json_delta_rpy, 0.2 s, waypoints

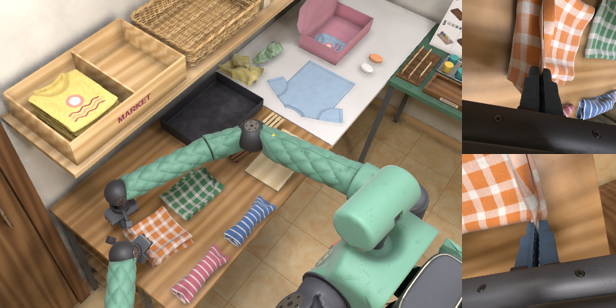R 812 292 893, 1 4 -100, 10 99 4, 4. L 677 307 909, 22 -50 -84, -5 -86 50, 3. Base. Camera -25 700 2474, 39 -46 -80, -73 -68 4

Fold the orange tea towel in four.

{"right": {"position": {"x": -1.6, "y": -15.3, "z": 9.1}, "rotation": {"roll": 1.5, "pitch": 0.0, "yaw": 0.0}, "grip": 0.00}, "left": {"position": {"x": -2.8, "y": -16.6, "z": 10.1}, "rotation": {"roll": 8.9, "pitch": -0.4, "yaw": 0.0}}}
